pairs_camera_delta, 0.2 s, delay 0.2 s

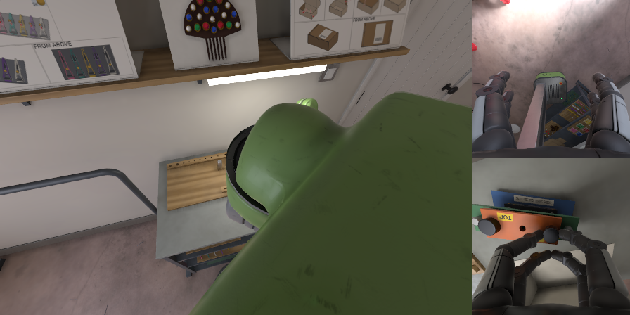R 303 -57 946, 0 62 78, 100 -2 2, 20, tips 18 -18 146, 18 18 146, -18 6 142, -18 -6 142. L -299 815 124, 0 62 79, -82 -45 36, 126, tips 18 74 147, 18 -74 147, -18 -74 147, -18 74 147. Base. Head -60 52. Camera 1662, 0 -62 -78

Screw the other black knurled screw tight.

R: position x=-15 y=-6 z=+4 rotation rx=+0.3 ry=+34.6 rz=+43.1 grip=-15 thumb thumb_x=+0 thumb_y=+13 thumb_z=-4 index index_x=+0 index_y=-16 index_z=-6 middle middle_x=+0 middle_y=-5 middle_z=-2 ring ring_x=+0 ring_y=+5 ring_z=-2 | L: position x=+0 y=+0 z=+0 rotation rx=+0.1 ry=+0.1 rz=-0.1 | base forward=+0 left=+0 turn_left=+0.0 | head pan=-0.1 tilt=+0.0
